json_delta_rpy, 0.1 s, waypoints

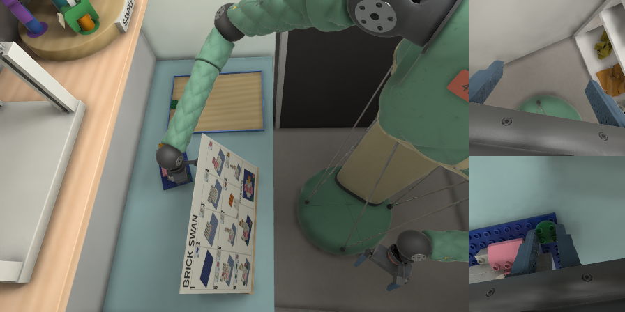R 500 -618 36, -1 0 -100, 57 82 -1, 24. L 362 143 -11, 50 0 -86, 0 -100 0, 110. Base. Camera 595 -147 1049, -26 -33 -91, -62 77 -11

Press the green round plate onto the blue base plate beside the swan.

{"right": {"position": {"x": -1.4, "y": -0.4, "z": -0.1}, "rotation": {"roll": 0.0, "pitch": -0.2, "yaw": -0.8}, "grip": 0.00}, "left": {"position": {"x": 0.2, "y": 0.1, "z": -0.1}, "rotation": {"roll": -0.1, "pitch": 0.0, "yaw": 0.0}}}
